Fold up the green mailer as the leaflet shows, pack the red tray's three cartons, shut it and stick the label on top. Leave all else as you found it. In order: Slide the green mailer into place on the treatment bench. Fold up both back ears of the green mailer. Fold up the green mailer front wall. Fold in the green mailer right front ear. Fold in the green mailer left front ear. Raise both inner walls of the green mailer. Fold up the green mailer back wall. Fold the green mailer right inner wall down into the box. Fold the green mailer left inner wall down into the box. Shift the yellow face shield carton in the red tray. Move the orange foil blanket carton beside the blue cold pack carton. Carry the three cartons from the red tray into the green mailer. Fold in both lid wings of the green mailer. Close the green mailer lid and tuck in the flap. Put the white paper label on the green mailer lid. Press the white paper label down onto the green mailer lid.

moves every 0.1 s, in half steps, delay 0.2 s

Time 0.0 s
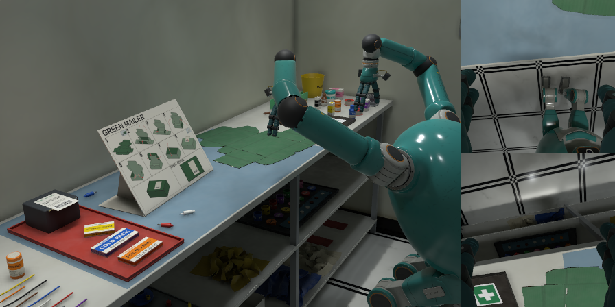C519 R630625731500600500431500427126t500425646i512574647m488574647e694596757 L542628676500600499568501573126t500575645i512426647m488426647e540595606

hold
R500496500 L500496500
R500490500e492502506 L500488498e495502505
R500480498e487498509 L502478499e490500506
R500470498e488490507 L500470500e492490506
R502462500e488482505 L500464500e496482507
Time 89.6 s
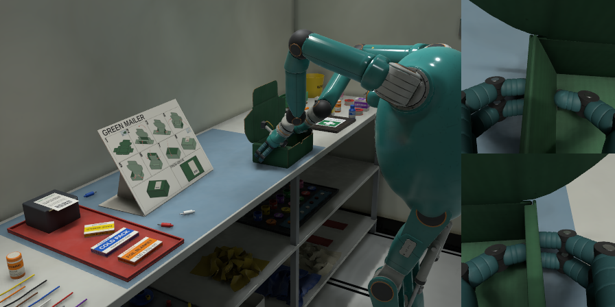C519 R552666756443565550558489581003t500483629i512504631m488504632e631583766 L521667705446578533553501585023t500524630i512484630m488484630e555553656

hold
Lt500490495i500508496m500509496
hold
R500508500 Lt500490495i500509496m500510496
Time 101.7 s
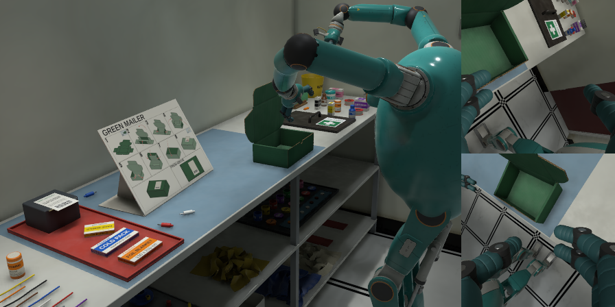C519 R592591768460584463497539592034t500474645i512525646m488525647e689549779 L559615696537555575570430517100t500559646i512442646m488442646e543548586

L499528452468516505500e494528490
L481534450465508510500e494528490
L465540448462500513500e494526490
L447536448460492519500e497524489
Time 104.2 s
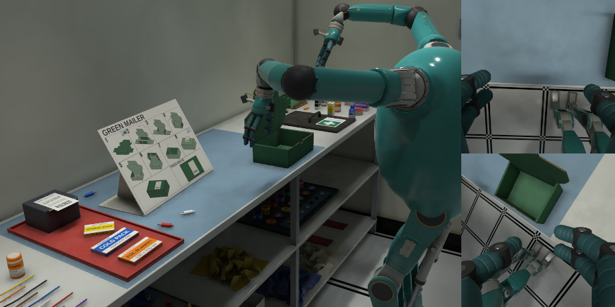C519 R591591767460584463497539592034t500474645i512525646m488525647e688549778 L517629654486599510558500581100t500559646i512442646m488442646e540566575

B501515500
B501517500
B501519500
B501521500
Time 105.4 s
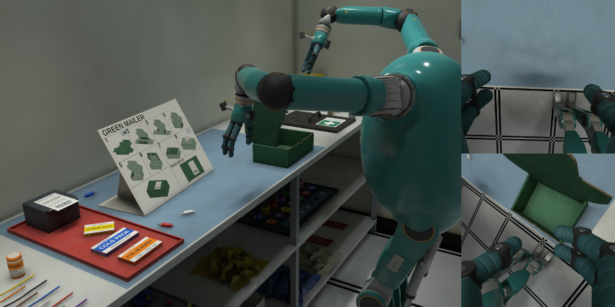C519 R573591745460584463497539592034t500474645i512525646m488525647e671549757 L499629631486599510558500581100t500559646i512442646m488442646e523566554

B503536500
B503537500
B503538500
B502539500
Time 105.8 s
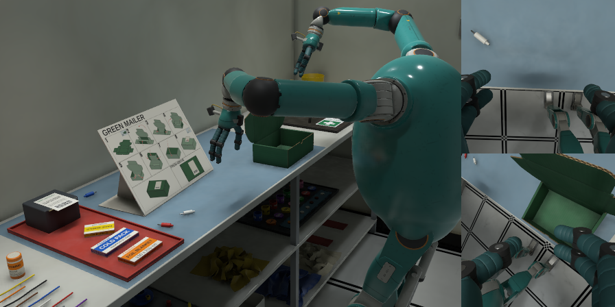C519 R563591732460584463497539592034t500474645i512525646m488525647e661549745 L489629619486599510558500582100t500559646i512442646m488442646e513566542

B502540500
B503540500
B503540500
B503540500
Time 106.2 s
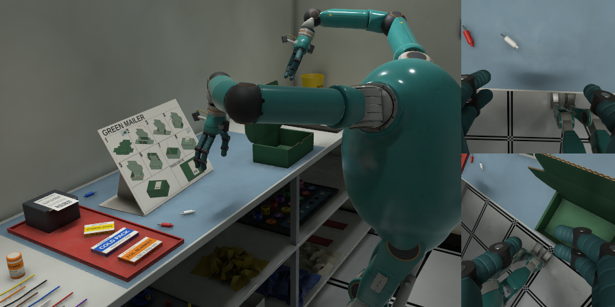C519 R552591719460584463497539592034t500474645i512525646m488525647e651549732 L478629605486599510558500582100t500559646i512442646m488442646e503566528

B503539500
B503539501
B502539501
B502538500
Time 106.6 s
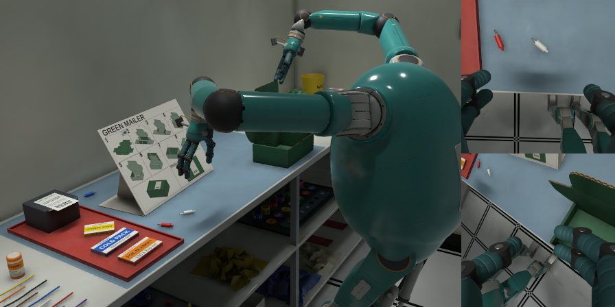C519 R541591705460584463497539592034t500474645i512525646m488525647e639549718 L467630592486599510558500582100t500559646i512442646m488442646e492566515

B503537500
B503536500
B502535500
B502534500
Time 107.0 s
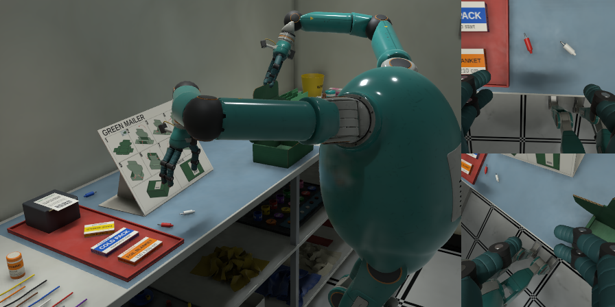C519 R530591692460584463497539592034t500474645i512525646m488525647e629549705 L457630579486599510558500582100t500559646i512442646m488442646e481566501

B502533500
B502532500
B502530500
B502527500
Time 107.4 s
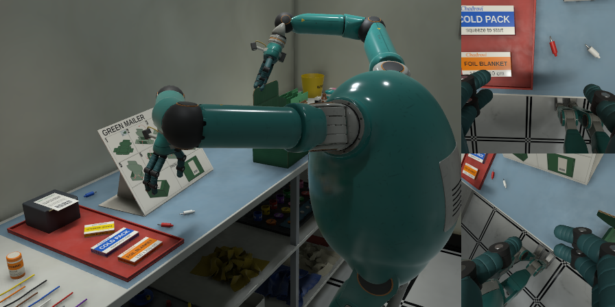C519 R521591681460584463497539592034t500474645i512525646m488525647e619549693 L447630567486599510558500582100t500559646i512442646m488442646e472566490

B502525500
B502524500
B501522500
B501519500
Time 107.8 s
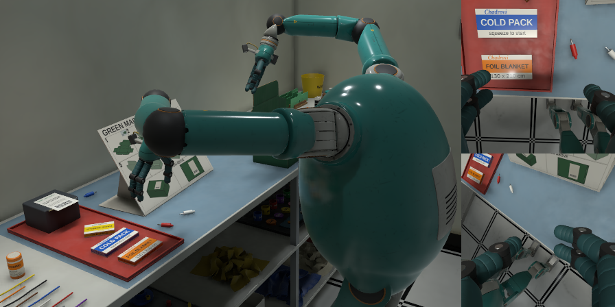C519 R513591672460584463497539592034t500474645i512525646m488525647e611549684 L440630558486599510558500582100t500559646i512442646m488442646e464566480

B501517500
B501515500
B501512500
B501510501
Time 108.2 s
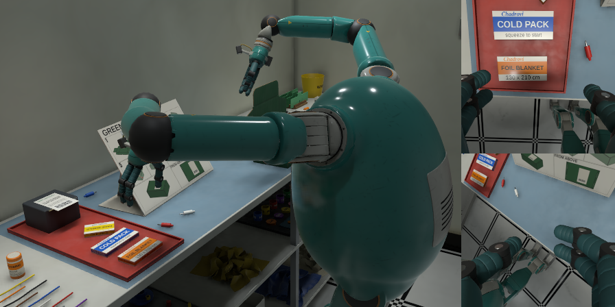C519 R508591665460584463497539592034t500474645i512525646m488525647e606549677 L435630551486599510558500582100t500559646i512442646m488442646e458566473

B501508501
B500505500
hold
hold
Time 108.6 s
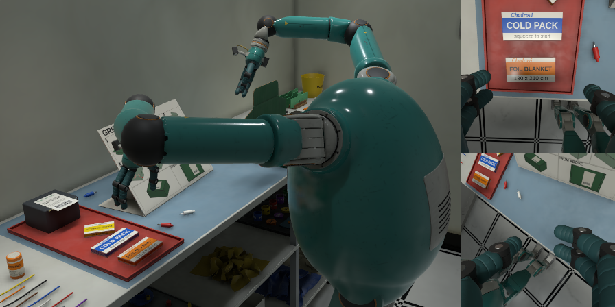C519 R505591662460584463497539592034t500474645i512525646m488525647e603549673 L432630548486599510558500582100t500559646i512442646m488442646e456566469

hold
hold
hold
hold
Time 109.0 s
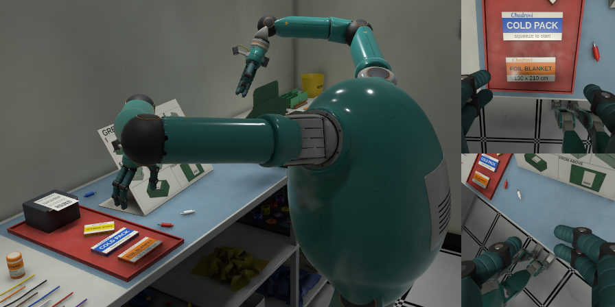C519 R506591662460584463497539592034t500474645i512525646m488525647e603549673 L432629548486599510558500582100t500559646i512442646m488442646e455566469

hold
L443514538507534504500
L389530574514566510500
L378536579514572510500
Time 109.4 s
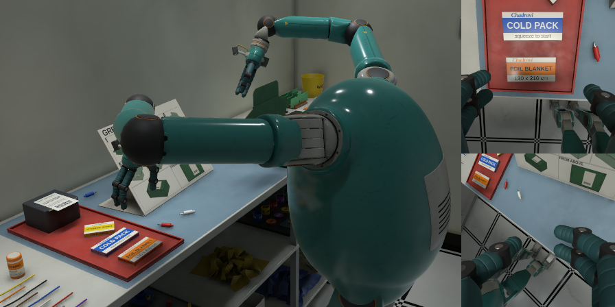C519 R506591662460584463497539592034t500474645i512525646m488525647e603549673 L431630549486598511560500580100t500559646i512442646m488442646e455566469

L390530570514566510500
L410522558514554510500
L431518545510542509500
L451514531506530508500
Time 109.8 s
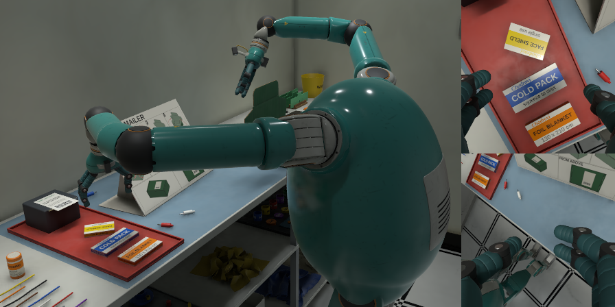C519 R505591662460584463497539592034t500474645i512525646m488525647e603549673 L406637565491596527592498540100t500559646i512442646m488442646e450576483

L471510520505518505500
L485504509
hold
hold
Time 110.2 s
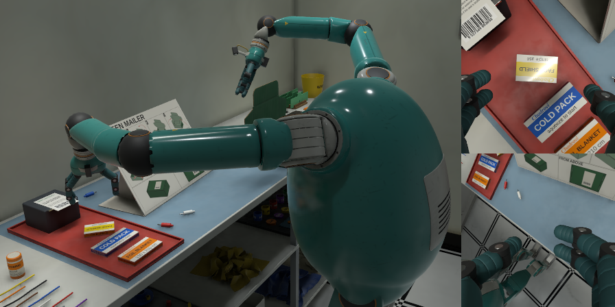C519 R505591662460584463497539592034t500474645i512525646m488525647e603549673 L397639571493594533598500521100t500559646i512442646m488442646e448581493

hold
hold
L497544512492500498500
L495588521483502496500m500501500
L496600526481502495500
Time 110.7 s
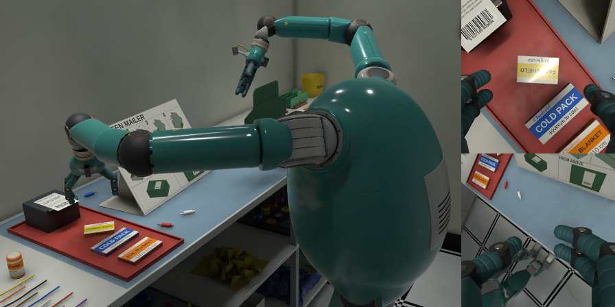C519 R506591662460584463497539592034t500474645i512525646m488525647e603549673 L396639571492594533598500521100t500559646i512442646m488442646e448581494

L494584523484500498500
L498572516488500499500
L500562510490500498500
L499544506
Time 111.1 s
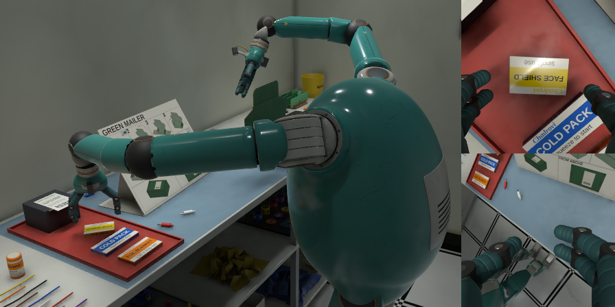C519 R505591662460584463497539592034t500474645i512525646m488525647e603549673 L395658576496598522598500520100t500559646i512442646m488442646e449590509

L499528504
L498514500
hold
Lm500499501
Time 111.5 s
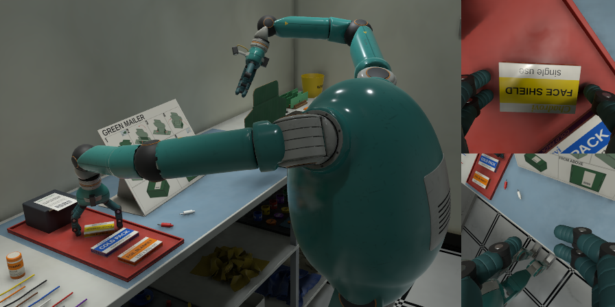C519 R506591662460584463497539592034t500474645i512525646m488525647e603549673 L395667577496598517598500521100t500559646i512442646m488443646e451595517

hold
L500508498500500498500
hold
Lm500498501
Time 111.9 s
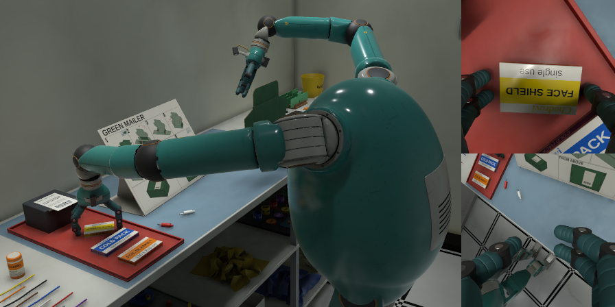C519 R506591662460584463497539592034t500474645i512525646m488525647e603549673 L395668577495598517598501521100t500559646i512442646m488443646e451595517

Lt500496500i500505500m500504500
L500502498t500495500m500505500
L500498500i500506500
L502496500t500497500i500506500m500506500
Li500506501m500506501
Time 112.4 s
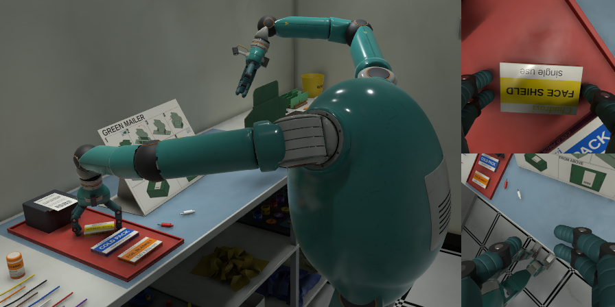C519 R506591662460584463497539592034t500474645i512525646m488525647e603549673 L395668577494598517598502521095t500556646i512445646m488444646e451595517

L502498499500500498500t500498500i500506500m500506500
Lt500497500i500505500m500506500
Lt500497500i500505500m500505500
Lt500501500i500500501m500505500
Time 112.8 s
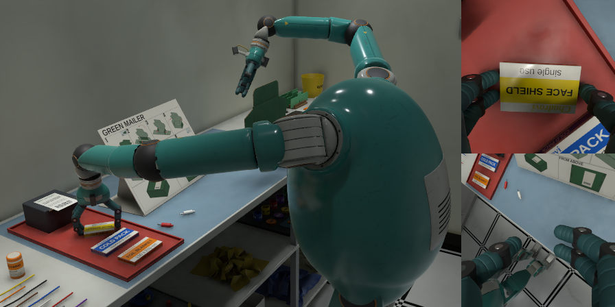C519 R506591662460584463497539592034t500474645i512525646m488525647e603549673 L395667577496598517598501521086t500554646i512452647m488450647e451594517

Lt500499500i500501500m500501500
Lt500495500i500503500m500503500
Lt500490500i500507499m500505500
Lt500489500i500507500m500507500
hold
Lt500489500i500509500m500509500
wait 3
L500492500
L502482499
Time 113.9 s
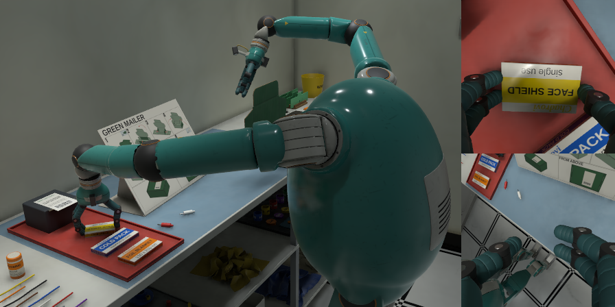C519 R506591662460584463497539592034t500474645i512525646m488525647e603549673 L395667577496598517598500521080t500551645i512455647m488455647e451594517

L514472487
L528470470
L547478452500494500500
L563488437500486500500e494468391
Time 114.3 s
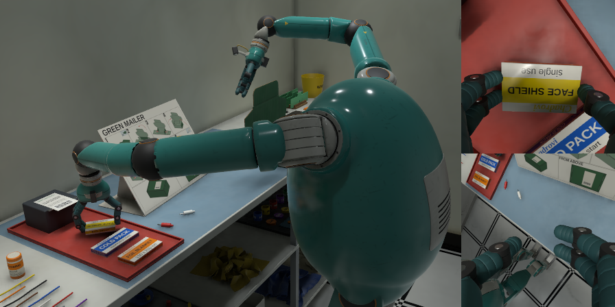C519 R505591662460584463497539592034t500474645i512525646m488525647e603549673 L396664576496598517598500521080t500552645i512455647m488455647e449592513

L575496428500470500500
L583498423500448498500
L585500422500432498500
L584500426500422498500
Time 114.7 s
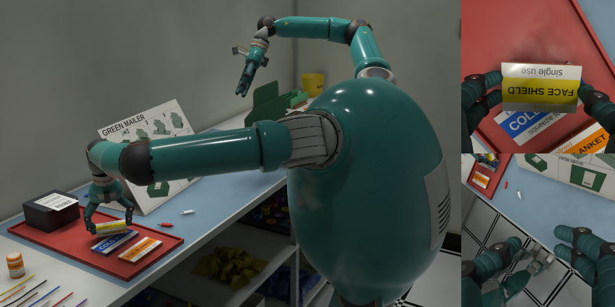C519 R505591662460584463497539592034t500474645i512525646m488525647e603549673 L409660563493598516595501533080t500552645i512455647m488455647e448586490

L573502436499428498500
L552502455499446498500
L529506474500468498500
L511514490500486498500
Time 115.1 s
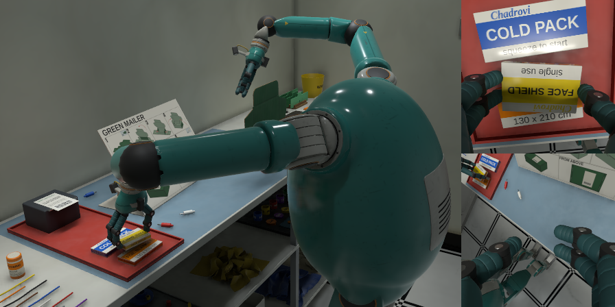C519 R506591662460584463497539592034t500474645i512525646m488525647e603549673 L427660547486598511565501576080t500552645i512455647m488455647e453580472

L502516499
L500512502
hold
hold
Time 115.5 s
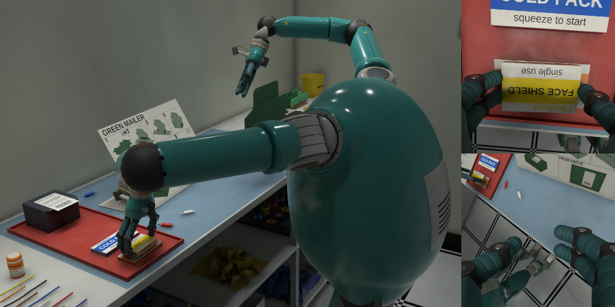C519 R506591662460584463497539592034t500474645i512525646m488525647e603549673 L431663544485598509553500585080t500552645i512455647m488455647e454580469

L500500500
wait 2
Lt500494500i500504500m500504500
Lt500501500i500500501m500500501
Lt500502500i500498500m500498500
Lt500503500i500497500m500497500
Lt500503500i500496500m500496500
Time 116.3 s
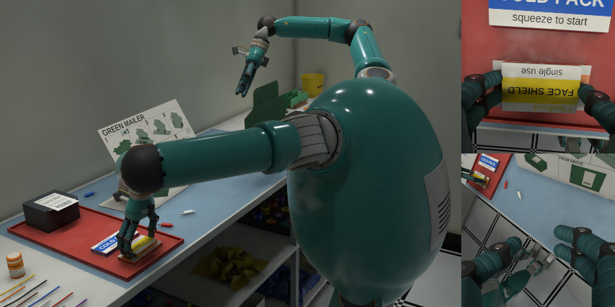C519 R506591662460584463497539592034t500474645i512525646m488525647e603549673 L430663544485598509553500585081t500552645i512454647m488454647e454581470

Lt500506500i500492500m500491500
Lt500513500i500484500m500484500
Lt500517500i500479499m500483500
Lt500511500i500485499m500485499
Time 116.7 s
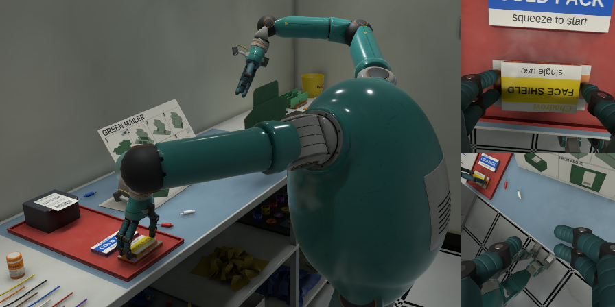C519 R506591662460584463497539592034t500474645i512525646m488525647e603549673 L430663544485598509553500585094t500558645i512447647m488447647e454581470

Lt500506500i500491499m500491499
Lt500503500
Lt500501500m500498500
hold
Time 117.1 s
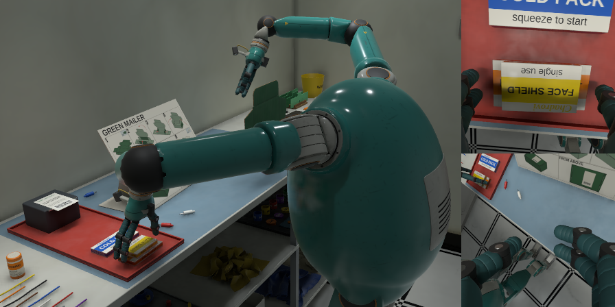C519 R506591662460584463497539592034t500474645i512525646m488525647e603549673 L430663544485598509553500585126t500573646i512429647m488429647e454581470

hold
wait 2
L500512500
L500522500t500495500i500505500m500504500
L500520500t500494500m500505500
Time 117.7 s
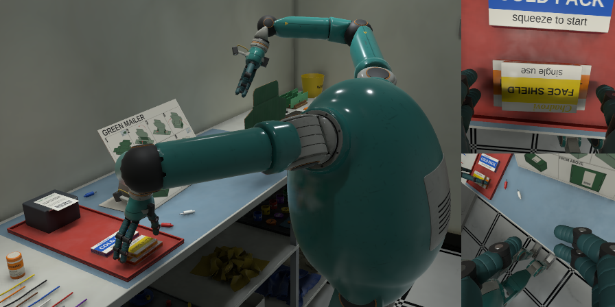C519 R506591662460584463497539592034t500474645i512525646m488525647e603549673 L430663544485598509553500585126t500573645i512428646m488428647e454581470

L500512500i500505500m500505500
Lt500499500i500505500m500504500
L500502500t500502500i500505500m500504500
Li500505500m500504500
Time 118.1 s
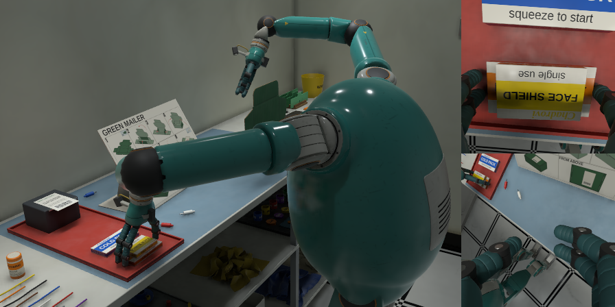C519 R506591662460584463497539592034t500474645i512525646m488525647e603549673 L430667544485598509553500585118t500568645i512434647m488434647e453582470

Li500504500m500504500
Li500505500m500504500
Li500505500m500504500
Li500499500m500504500
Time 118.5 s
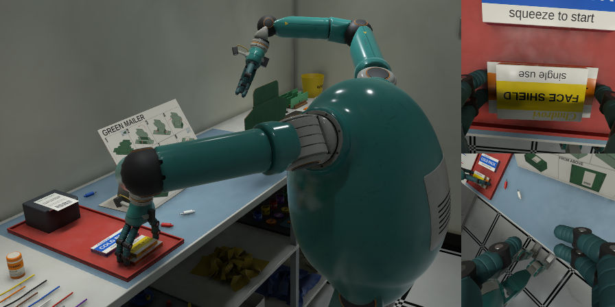C519 R505591662460584463497539592034t500474645i512525646m488525647e603549673 L430667544485598509553500585114t500571645i512439647m488439647e453583470

Li500499500m500504500
Lt500495501i500502500m500501500
Lt500491502i500505501m500502501
Lt500488502i500508501m500506501
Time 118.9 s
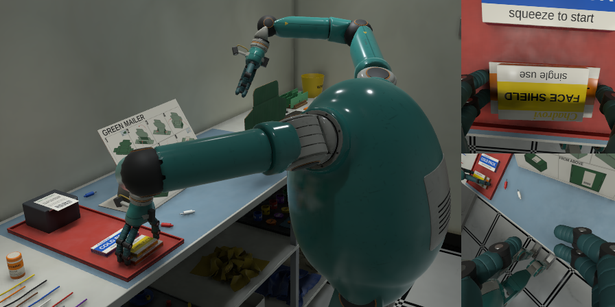C519 R506591662460584463497539592034t500474645i512525646m488525647e603549673 L430667544485598509553500585114t500571645i512440647m488442647e453583470

Lt500488502i500509501m500509501
Li500510501m500510501
hold
Lt500489502
L500498500
L500490500
L500482500
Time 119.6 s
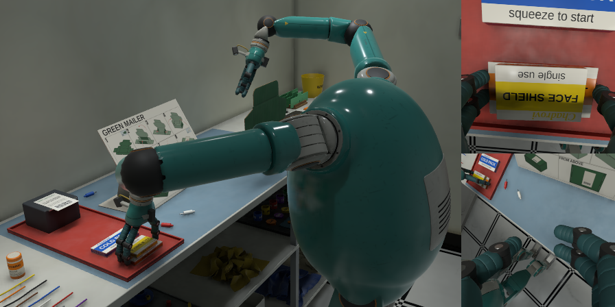C519 R506591662460584463497539592034t500474645i512525646m488525647e603549673 L430667544485598509553500585109t500568645i512442647m488441647e453583470

L492474506
L480470514
L455476532
L435488548
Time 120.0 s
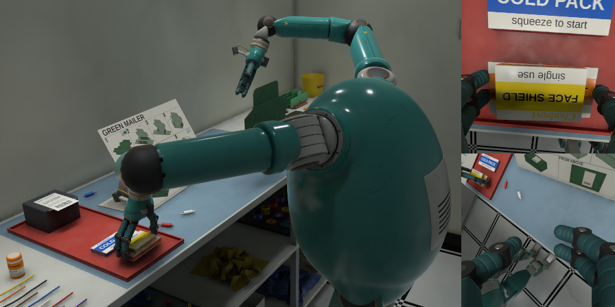C519 R506591662460584463497539592034t500474645i512525646m488525647e603549673 L429663545485598509553500585109t500568645i512442647m488441647e453581470

L425496556
L429500553e484512566
L457508531
L485514509
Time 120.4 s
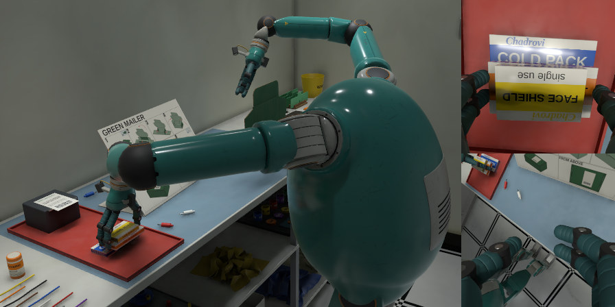C519 R505591662460584463497539592034t500474645i512525646m488525647e603549673 L415661555485599509553500585109t500568645i512442647m488441647e450583480

L498514500
L500508498502500500500
hold
L500500500
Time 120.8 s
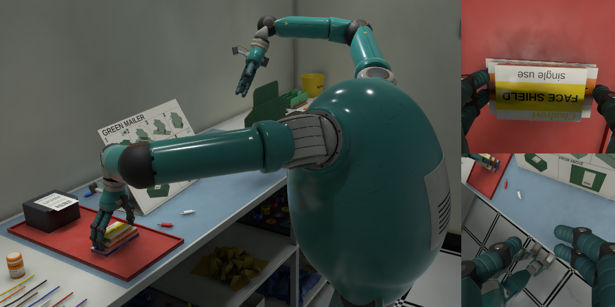C519 R506591662460584463497539592034t500474645i512525646m488525647e603549673 L411663557485598509553500585109t500568645i512442647m488441647e449585486

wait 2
Lt500492502i500507501m500507501
Lt500497500i500502500m500502500
Lt500501500i500499500m500499500
Lt500502500i500498500m500498500
Lt500503500i500497500m500497500
Lt500503500i500496500m500496500
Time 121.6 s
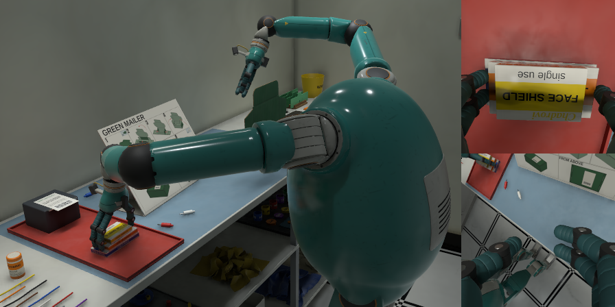C519 R506591662460584463497539592034t500474645i512525646m488525647e603549673 L411663557485598509553500585113t500570645i512440646m488440647e449585486

Lt500508499i500490501m500490501
Lt500512496i500482496m500482496
Lt500508497i500485496
Lt500503498
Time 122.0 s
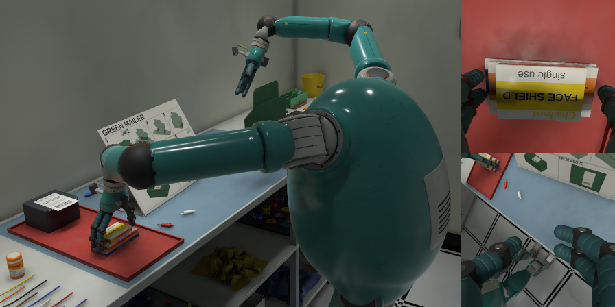C519 R506591662460584463497539592034t500474645i512525646m488525647e603549673 L411663557485598509553500585126t500577644i512431647m488431647e449585486

hold
hold
hold
hold
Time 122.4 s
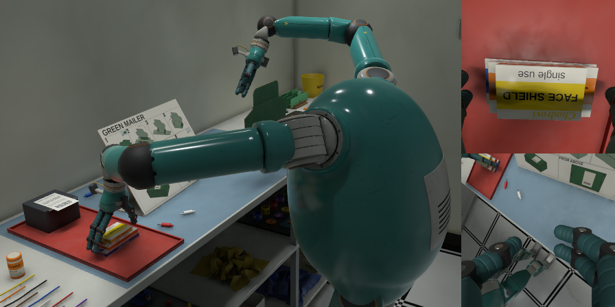C519 R506591662460584463497539592034t500474645i512525646m488525647e603549673 L411663557485598509553500585126t500582641i512420643m488420643e449585486

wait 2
L500516500
L500528500t500496503i500504502m500502502
L500526500t500495503i500505503m500503502
L498512501t500495504m500504503
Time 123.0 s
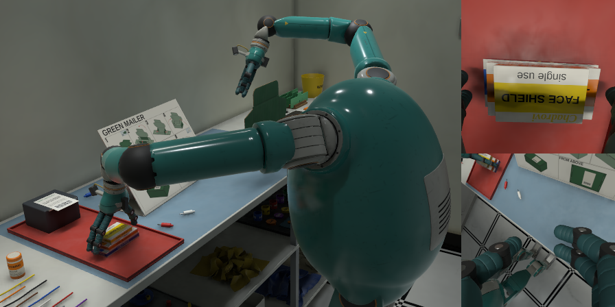C519 R506591662460584463497539592034t500474645i512525646m488525647e603549673 L411666557485598509553500585126t500582641i512420643m488420643e449586486

Lt500496502i500504502m500506502
L500502500t500496501i500505501m500506502
Lt500501499i500505501m500505501
Lt500502499i500506501m500507501
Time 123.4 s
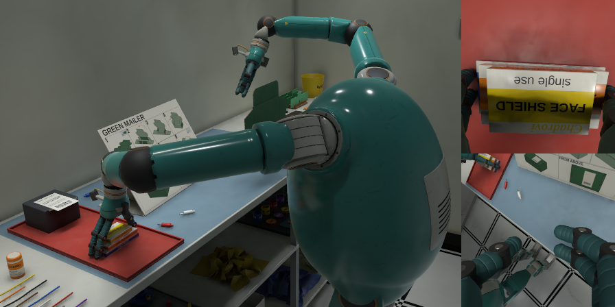C519 R506591662460584463497539592034t500474645i512525646m488525647e603549673 L411668557485598509553500585126t500576645i512425646m488425646e449588487

Li500505500
Li500505500m500507501
Li500499500m500507501
Lm500507501
